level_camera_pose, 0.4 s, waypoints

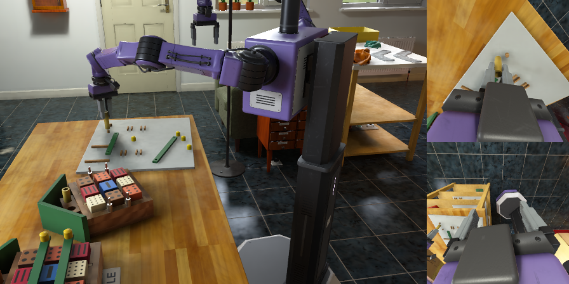R -36 318 1753, 0 100 0, 94 0 35, 94. L -411 526 1381, 0 100 0, 81 0 58, 17. Base. Camera 596, 0 42 91, 100 0 0
R491580688500600500594500535094 L397632595500600500581500558017 B500500500

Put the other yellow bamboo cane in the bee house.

L398616590500600501581500558013
